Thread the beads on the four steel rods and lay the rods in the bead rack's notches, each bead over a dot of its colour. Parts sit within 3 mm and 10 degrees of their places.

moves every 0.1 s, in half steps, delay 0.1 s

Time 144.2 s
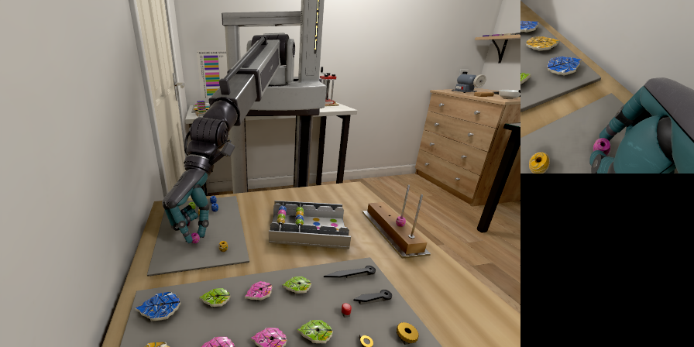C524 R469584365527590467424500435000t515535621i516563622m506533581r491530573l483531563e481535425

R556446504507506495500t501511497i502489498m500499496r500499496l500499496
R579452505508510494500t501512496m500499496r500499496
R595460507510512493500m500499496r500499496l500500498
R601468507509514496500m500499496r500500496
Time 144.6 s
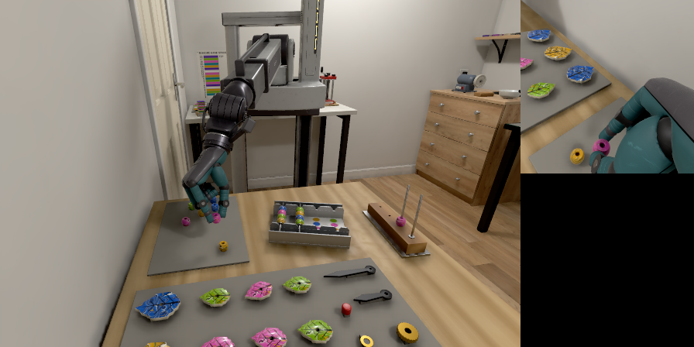C524 R483573367529591470420506440000t515535622i516562622m507532576r492529569l483530559e491524425

R602472508507514497500
R603472508507514497500m500500497r500500496l500501499
R603472508506516499500
R603474508503516501500
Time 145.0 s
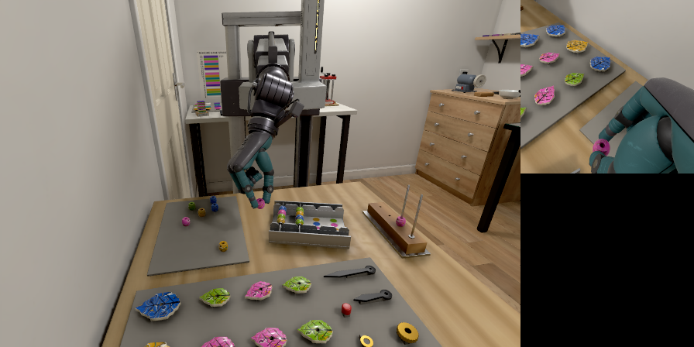C524 R506566369527592472414510450000t515535622i516562622m507531572r492528565l483531557e512516424

R604474510501516502500m500501498r500501498
R604476510501518502500
R604478510499518503500
R604478510497516503500
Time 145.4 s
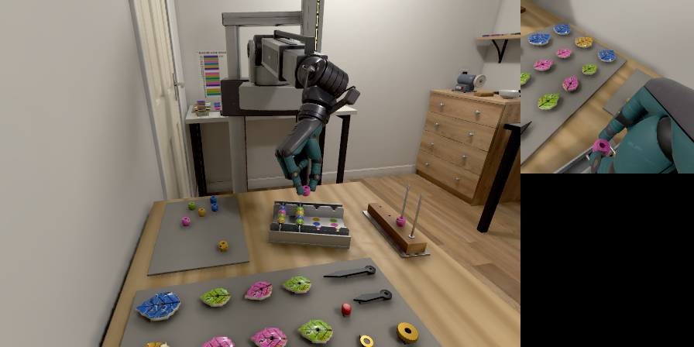C524 R529561371521593469408509463000t515535622i516562622m507532570r492529564l483531556e535512424

R604480510497516503500
R606482509495518504500
R604484510493518505500
R602486510493516503500
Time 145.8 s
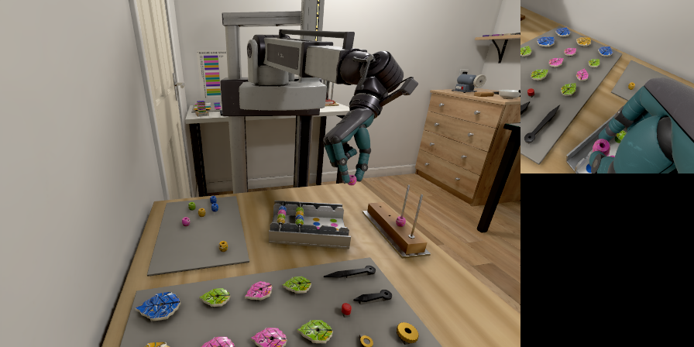C524 R552556373513592463403504475000t515535622i516562622m507532569r492529564l483531556e559509425

R598488510494514502500
R582492508496512502500t502513496l501500501
R565494505496510502500
R545498503498506501500
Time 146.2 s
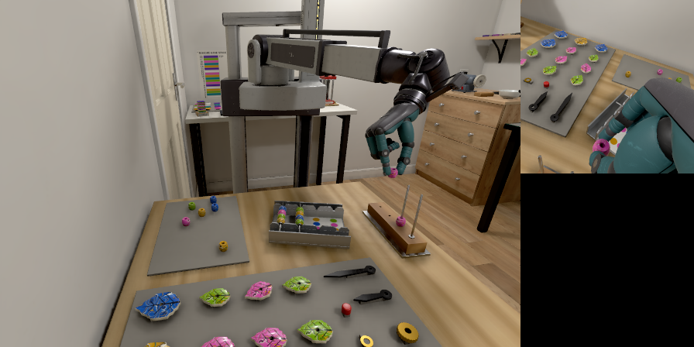C524 R572554375506590458401500486000t516535622i516562622m507532569r492529564l483531556e582508425

R529500501500504500500
R513500501
hold
hold
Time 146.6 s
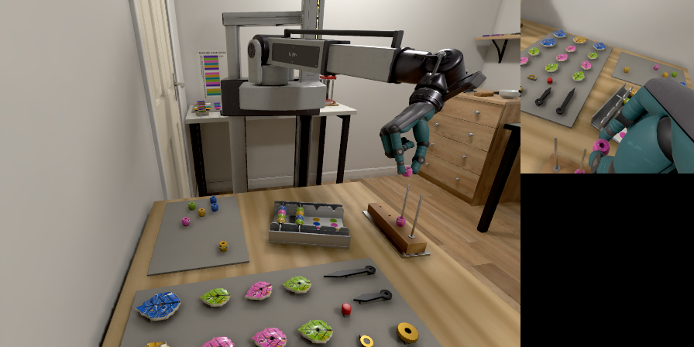C524 R578554376505590457401500489000t516535622i516562622m507532569r492529564l483531556e589509425

hold
hold
hold
R497500497
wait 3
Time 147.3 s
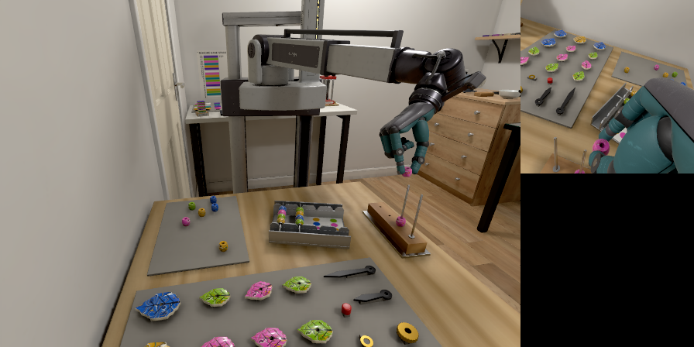C524 R578554375505590457401500488000t516535622i516562622m507532569r492529564l483531556e589509425

R498502486
R498508475
R499514477
R499518487
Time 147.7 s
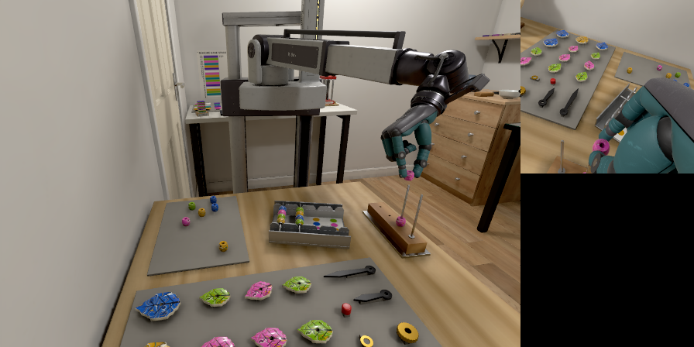C524 R578555372505590457401500489000t516535622i516562622m507532569r492529564l483531556e589509422

R498524496
R497530499t502514495
R497542499
R497554499
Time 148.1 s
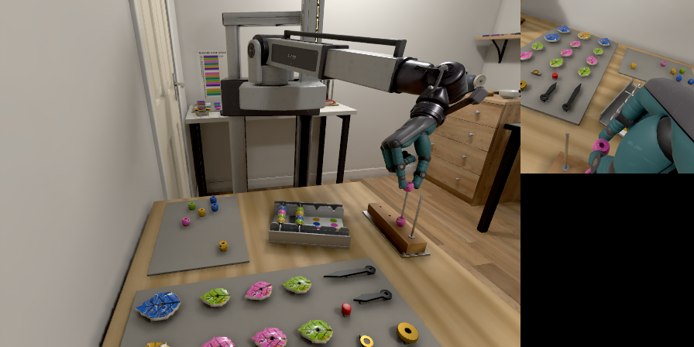C524 R578561371505590457401500488000t516535622i516562622m507532569r492529564l483531556e590514421

R497558499
R497554499
R500544500
R500530500
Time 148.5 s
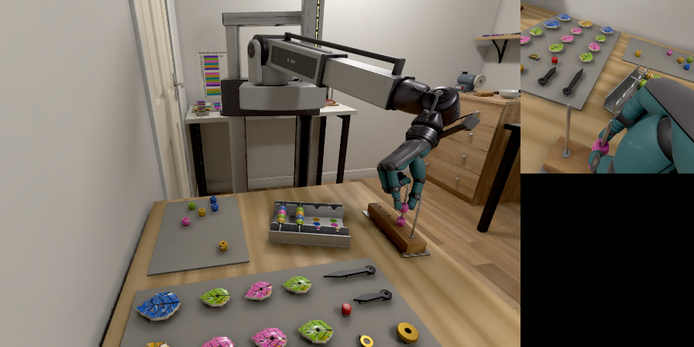C524 R578573371505590457401500488000t516535622i516562622m507532569r492529564l483531556e590524420

R498514501
R497502499
hold
hold
Rt501510496i500493498
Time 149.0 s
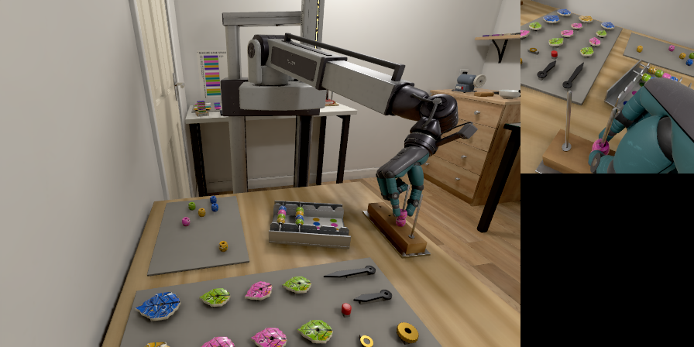C524 R578576371505590457401500488000t516535622i516562622m507532569r492529564l483531556e590528420

Rt500503499i500498500r500500499
Rt500499500i500501500r500500499l501500500
Rr499500500l499500500
Ri500501500r499500500l499500500
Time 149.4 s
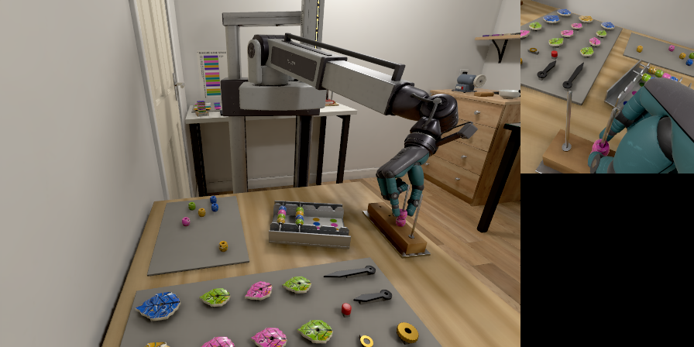C524 R578576371505590457401500488000t516534622i516563622m507532569r492529564l483531556e590528420

Rt500499500i500501500r500500499l500500501
Rt500497500i500503501r501500500l501500500
Rt500492500i500506501m500500504r500500503l501500504
Rt499493500m500501507r500501507l501499506
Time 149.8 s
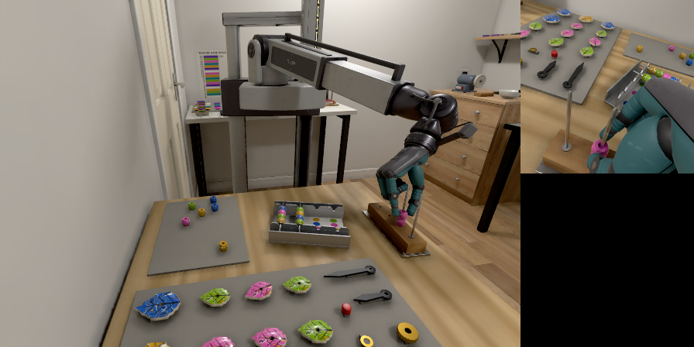C524 R578576371505590457401500488002t516531622i516565623m507532570r492529565l483531556e590528420

Ri499503500m500502512r500501505l500500506
Rm500502507r500500503l500501509
Rm500502506r499501503
R496498502r499501503l500501505
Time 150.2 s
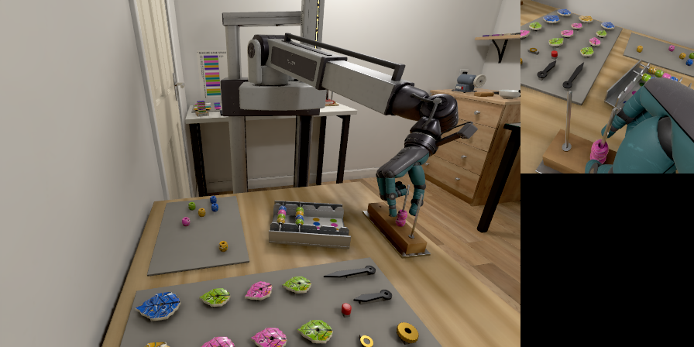C524 R578576371505590457401500488011t515526622i515569623m507534580r492530572l482531565e590528420

R490488513502498499500m500501503r500501503l500502504
R483476527506496498500m500501503r500501503l500501502
R470474531514490496500l500501502
R453480527519484494500m500501503r500500502l500500502
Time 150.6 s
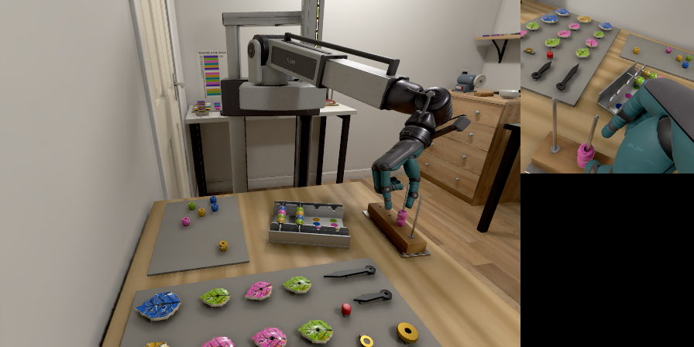C524 R575572375507591460401502486012t515525622i515569623m507536584r492531577l482532569e587525423

R441488521523478492500
R438494518525476492500
R435498517524476490500
R433498516523474488500
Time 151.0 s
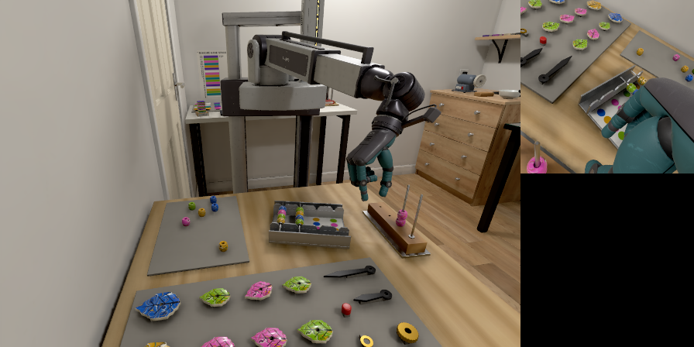C524 R563570381518596478405511471013t515525622i515570623m507536587r492531578l481532570e572518426

R431500517520472487500
R428500516516470487500
R425500519513470486500
R425502519511470484500
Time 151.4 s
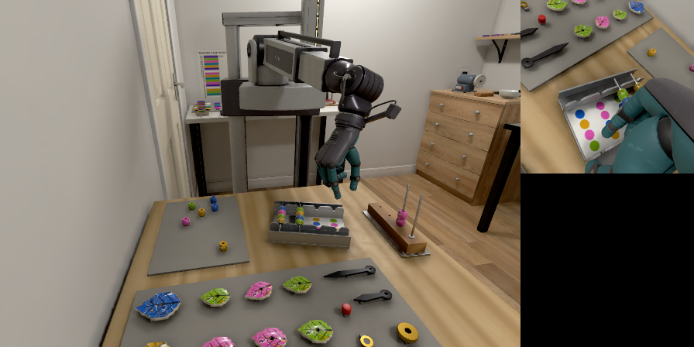C524 R549570385530595497415525454013t515525622i515570623m507536587r492531578l481532570e552514426

R424502520509470485500
R424502522505470487500
R424502522501470487500
R424502522498470486500
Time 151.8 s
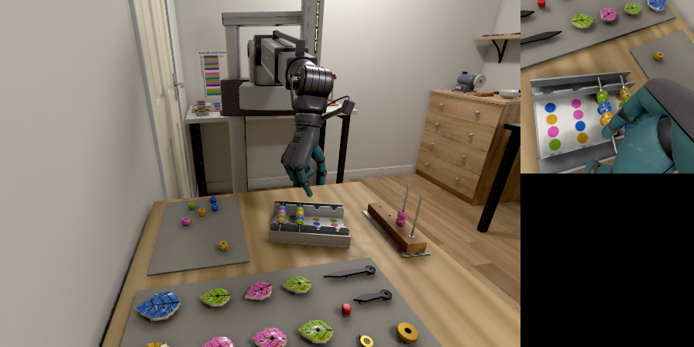C524 R533571391539591510431537437013t515525622i515570623m507536587r492531578l481532570e530513430

R423504522494472487500
R423504524493474488500
R425506524491474489500
R425508524488474492500
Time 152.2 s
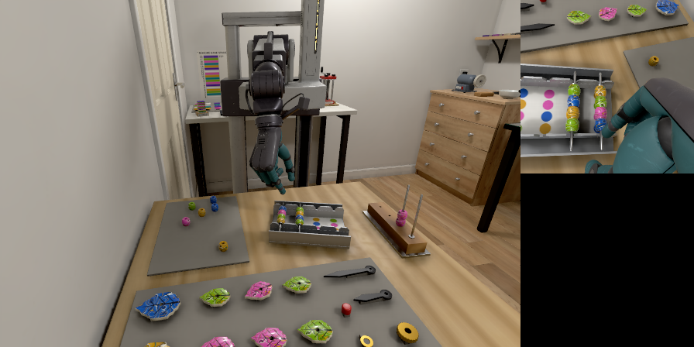C524 R514572397546587515452539421013t515525622i515570623m507536587r492531578l481532570e504515438

R426510525484478494500
R426510525482480495500
R426512525481480497500
R427514527481480497500
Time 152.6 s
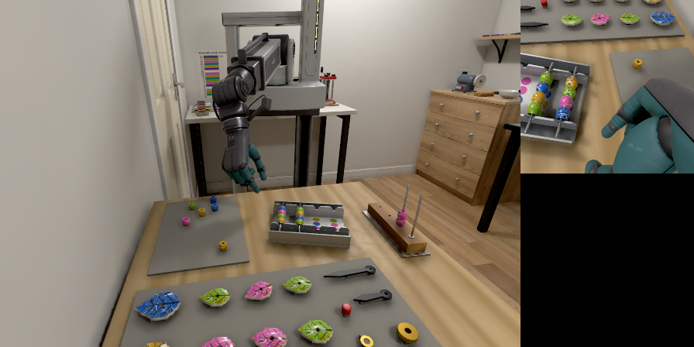C524 R500573402547587512466531411013t515525622i515570623m507536587r492531578l481532570e491518444

R427514527480482500500
R429514526477486503500
R430516526477488503500
R434516524478490505500
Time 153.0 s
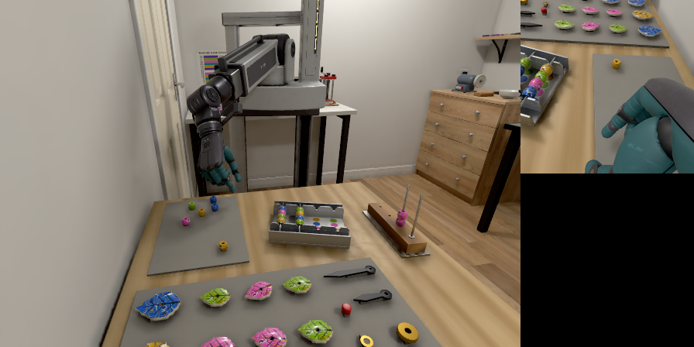C524 R484577408546589504477516404013t515525622i515570623m507536587r492531578l481532570e476523454

R443514520481492506500
R455512517485494506500
R470510511490496507500
R481506506493498505500
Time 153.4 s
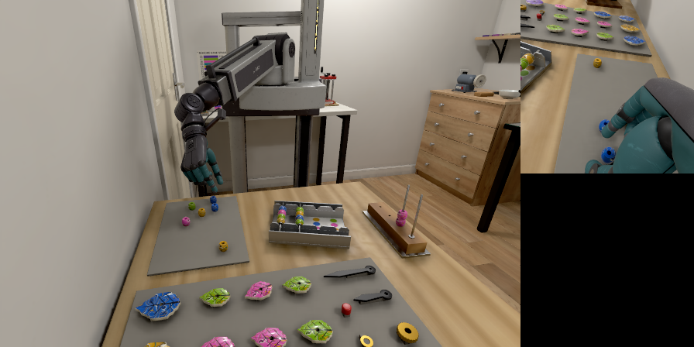C524 R473579412543590495482502402013t515525622i515570623m507536587r492531578l481532570e466528462

R490502502
R496500500500500500500
hold
hold
